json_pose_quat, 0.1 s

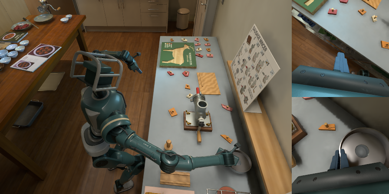R 610 -519 45, 53 31 -79, 50 -87 0, 5. L 389 291 180, 49 -7 -87, -13 -99 0, 0. Base. Camera 3 -812 1118, 24 64 -73, 91 -40 -5
{"right": {"position": [0.610, -0.519, 0.045], "rotation": [0.084, -0.915, -0.245, -0.311], "gripper": 0.005}, "left": {"position": [0.389, 0.291, 0.180], "rotation": [0.018, 0.964, -0.064, 0.257], "gripper": 0.000}, "base": [0.000, 0.000, 0.000]}

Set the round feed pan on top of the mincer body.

{"right": {"rotation": [0.085, -0.915, -0.245, -0.310], "gripper": 0.000}, "left": {"rotation": [0.019, 0.964, -0.063, 0.257]}}
